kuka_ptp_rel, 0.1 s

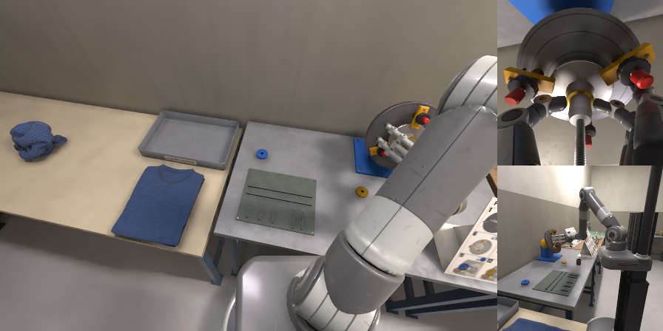R joints 38 40 -21 123 111 84 101, 558 -429 1079, 94 -24 -24, 29 94 20, 42, tips 0 -33 159, 30 97 176, 0 32 160, -30 108 170. Torso joints 834. Base. Head 0 54. Camera 13 157 1694, 59 0 -81, 0 -100 0

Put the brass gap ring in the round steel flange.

PTP_REL {A1 -0.61, A2 -1.61, A3 -1.06, A4 -0.33, A5 -2.15, A6 -3.93, A7 3.29}
GRIP(46.5)
SET_thumb({thumb_x 0.0, thumb_y -2.1, thumb_z 0.1})
SET_middle({middle_x 0.0, middle_y 1.9, middle_z 0.1})
